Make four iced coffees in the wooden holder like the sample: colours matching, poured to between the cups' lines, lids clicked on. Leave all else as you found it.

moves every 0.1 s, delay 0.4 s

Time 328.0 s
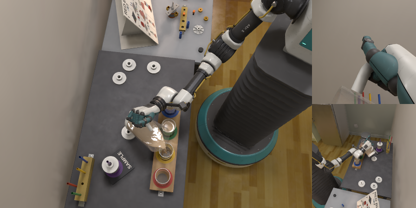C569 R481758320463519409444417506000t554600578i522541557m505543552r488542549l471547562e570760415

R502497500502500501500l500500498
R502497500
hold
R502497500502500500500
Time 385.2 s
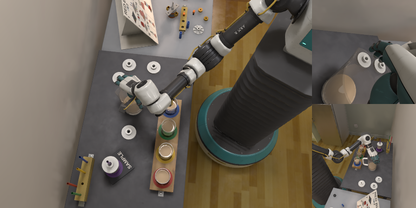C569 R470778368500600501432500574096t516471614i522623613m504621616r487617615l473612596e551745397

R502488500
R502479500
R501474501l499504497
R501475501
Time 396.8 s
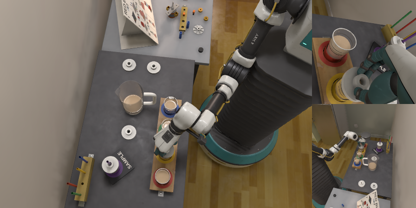C569 R509784311501600497424499435022t514528624i523564625m506565625r490543556l478542551e580756385

R501514500
R501516501
R502517501
hold
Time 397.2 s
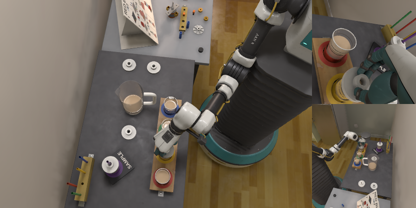C569 R509785311500600497424498435022t514527624i523563625m506565625r490543556l478542551e580756385

hold
R502512500
R502507501
R502500500
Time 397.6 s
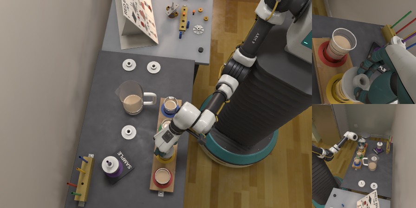C569 R509785311500600496424498435022t514527623i523564625m506565624r490543556l478542551e579756385

R502494501
R502490500
R502487500
hold
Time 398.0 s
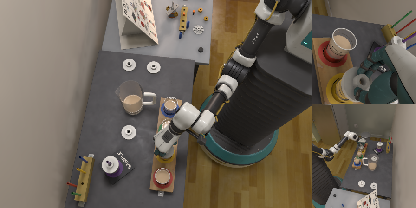C569 R509785311501600497424499435022t514527624i523564625m506565624r490543556l478542551e579756385

hold
hold
R501497500
hold
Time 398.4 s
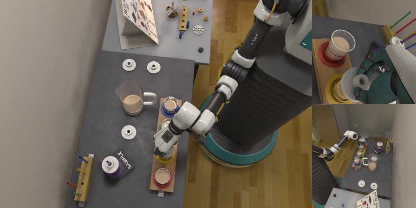C569 R509782311501600497424499435022t515527624i523564625m506565625r490543556l478542551e579756385

hold
hold
hold
hold
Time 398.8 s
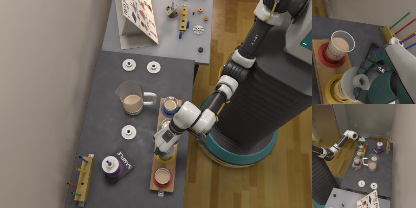C569 R509782311501600497424499435022t515527624i523564625m506565625r490543556l478542551e579756384

R501501500
R501504500
R501506501t500512498m500495499
R502505501t500509498i500496499m500496499
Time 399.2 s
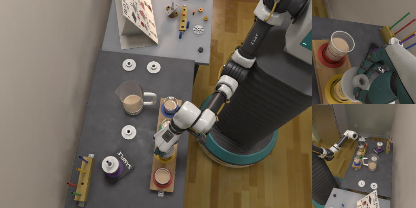C569 R509782311501600497424499435022t515527624i523564625m506565625r490543556l478542551e579756384

Rt500503500i500499500m500499500
Rt500499500i500501500m500501500
Rt500496500i500503500m500503500
R501499500t500495500i500505500m500505500
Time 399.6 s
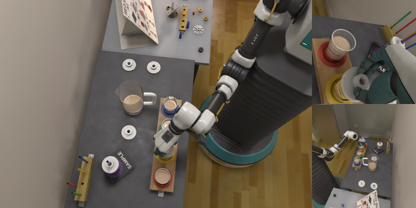C569 R509784311501600497424499435022t515528624i523564625m506565625r490543556l478542551e580756385

Rt500494500i500508500m500506500r500499502l500499504
Rt500497500i500506500r500498506l500499503
Rr500499504l501498506
Rr500499503l500499503
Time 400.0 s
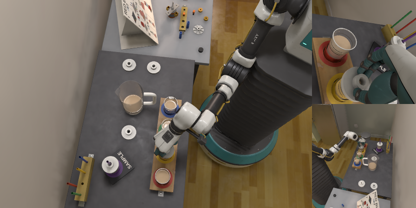C569 R509785311501600497424499435027t515525624i524566626m506567625r490543556l478542551e580756385

Rr500500502
Rl500500502
Rr500500502
Rr500500502
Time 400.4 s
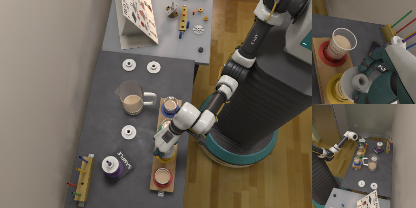C569 R509785311501600497424499435037t515521624i524573626m506573625r490541561l478540555e580756385

Rr500500502l501500502
R501495500t500496500i500503500m500504500r500500502
R501490500r500500502
R501480500
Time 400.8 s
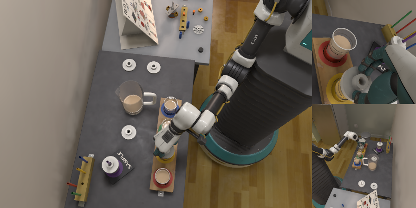C569 R509785311501600497424499435037t515521624i524573626m506573625r490541563l478540558e580756385

R502470501r500499501
R501457501500501500500
R500447503500502500500
R498441507500503500500
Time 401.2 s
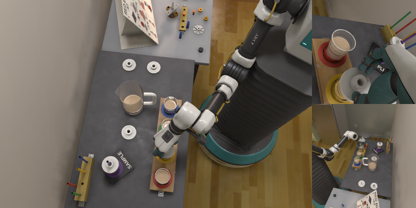C569 R509783311501600497424499435043t514518624i524575626m506576625r490541565l479539559e580756385

R496441512501504500500
R493446519501506500500
R490454526501507500500
R486466534500509500500
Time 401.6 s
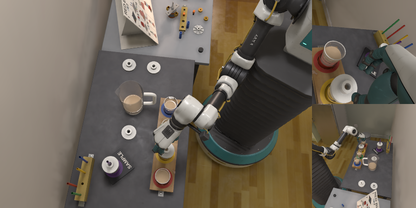C569 R508766312501600497423498436044t514517624i524576626m506577625r490540566l479539559e577753381

R483475541500510500500
R480487548500511500500
R479496552501512500500
R478504553501512500500
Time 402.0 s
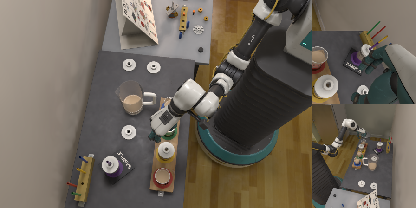C569 R505747320500600498418499443044t514517624i524576626m506577625r490540566l479539559e570749378

R478507551500513500500
R478510548500512500500
R479511545500512500500
R479513542501512500500
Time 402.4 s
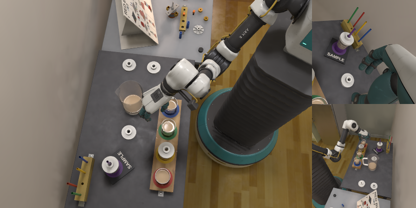C569 R496743338500600498410499456044t514517624i524576626m506577625r490540566l479539559e559749392

R480514540501512500500
R479516540501512500500
R478518540500513500500
R477521540500514500500
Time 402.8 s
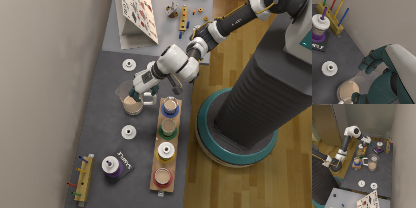C569 R487748357500600498404499471044t514517624i524576626m506577625r490540566l479539559e549747417

R475524541500514500500
R475527542500515500500
R475530542501515500500
R477532542501515500500
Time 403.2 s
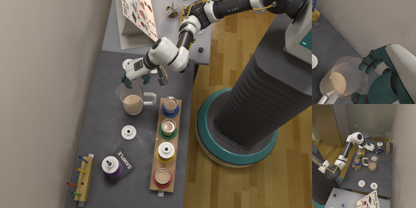C569 R478755373500600498401500488044t514517624i524576626m506577625r490540566l479539559e543737440

R480534542501514500500
R486537542500512501500
R492540541500511501500
R500542539501508500500
